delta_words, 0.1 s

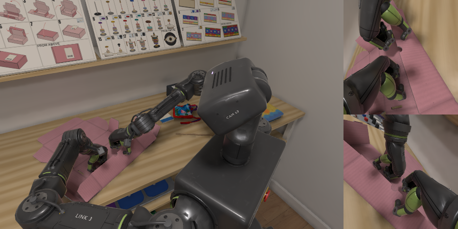R -221 679 688, -13 99 4, -94 -14 32, 12, tips 17 14 107, 20 37 69, 6 44 74, -10 41 66, -21 39 60. L -293 722 635, -9 98 -15, -40 -18 -90, 6, tips 11 -19 106, 20 -37 68, 6 -44 74, -10 -40 66, -22 -39 60. Base. Camera 1466, 1 57 82, 100 -2 0

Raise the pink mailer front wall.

R left 5 down 12 away 3 tipaway 0 close 3t499503499i500500500m500500499r500500499l500500500 L right 2 down 13 near 3 tipright 1 open 2t505502500i500500500m500500500l500500499 B500500500
